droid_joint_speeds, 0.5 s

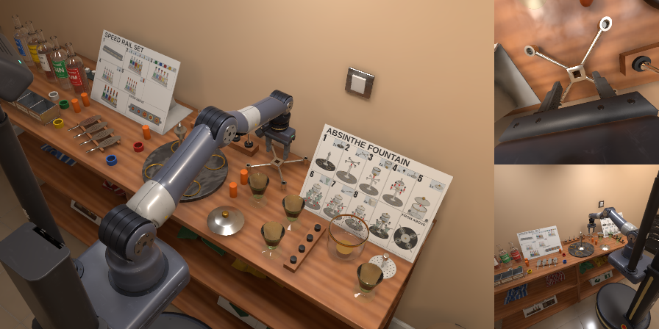R joints 2 78 26 0 76 -2, 728 -25 86, 0 0 -100, 1 100 0, 61. Torso joints 539. Base. Camera -369 -670 1290, 58 41 -71, 58 -82 0

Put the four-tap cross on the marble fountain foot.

[0.00, 0.08, -0.05, 0.00, -0.04, 0.00, 0.45, 0.000, 0.000, 0.000, 0.000]
